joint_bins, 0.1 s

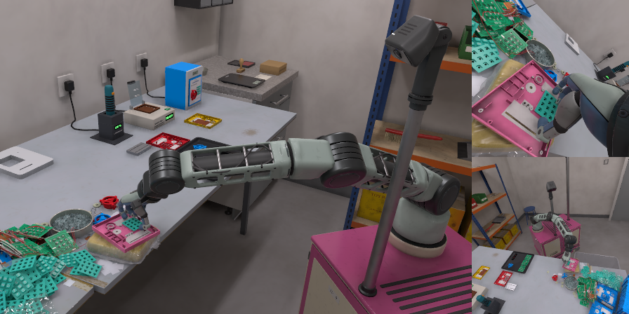R joints -105 63 -41 43 6 58 56, 313 834 39, 1 0 -100, 83 55 1, 34, tips 13 7 92, 12 71 93, 5 36 63, -8 34 56, -18 33 50. Camera -606 928 688, 84 -33 -44, -33 -94 7

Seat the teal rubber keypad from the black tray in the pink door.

128 128 128 128 128 128 128 109 128 128 128 128 128 128 128 128 128 128 128 128 128 128 128
